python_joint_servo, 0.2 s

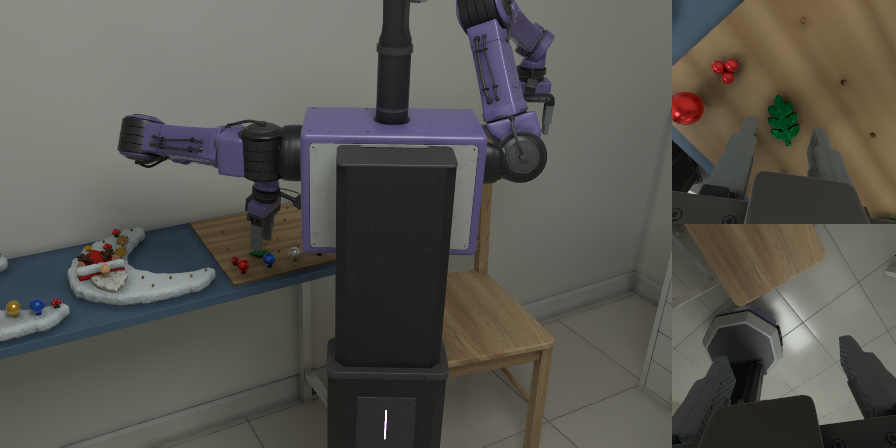R joints 160 -17 -29 108 48 -76 -15, 451 -349 344, 0 0 -100, 0 -100 0, 94. L joints 90 73 62 126 -90 -85 155, 383 300 59, 6 13 -99, 94 -34 1, 46. Torso joints 762. Base. Camera -1256 80 927, 89 2 -45, 2 -100 1
right.servo_j([2.799, -0.291, -0.500, 1.884, 0.830, -1.320, -0.253])
right.gripper.move(0.094)
left.servo_j([1.564, 1.266, 1.076, 2.201, -1.578, -1.489, 2.698])
left.gripper.move(0.046)
torso.move(0.762)
base.move(0.000, 0.000, 0.000)

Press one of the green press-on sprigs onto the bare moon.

right.servo_j([2.797, -0.290, -0.500, 1.883, 0.829, -1.320, -0.253])
left.servo_j([1.530, 1.221, 1.055, 2.154, -1.614, -1.446, 2.707])
